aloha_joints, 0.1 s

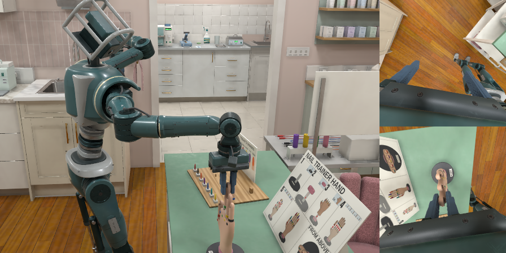R joints 85 108 -81 73 -89 94 -109, 211 -715 245, 2 1 -100, -96 27 -1, 17. L joints 113 -9 80 107 64 96 79, 294 494 376, 0 0 -100, 0 -100 0, 110. Torso joints 496. Base. Camera -385 -1530 801, 46 82 -33, 87 -49 1
[1.971, -0.161, 1.392, 1.864, 1.120, 1.675, 1.377, 1.00, 1.479, 1.887, -1.415, 1.279, -1.549, 1.636, -1.902, 0.15, 0.496, 0.000, 0.000, 0.000]

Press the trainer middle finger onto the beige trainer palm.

[1.971, -0.161, 1.392, 1.864, 1.120, 1.675, 1.377, 1.00, 1.476, 1.889, -1.432, 1.279, -1.542, 1.617, -1.904, 0.00, 0.496, 0.000, 0.000, 0.000]
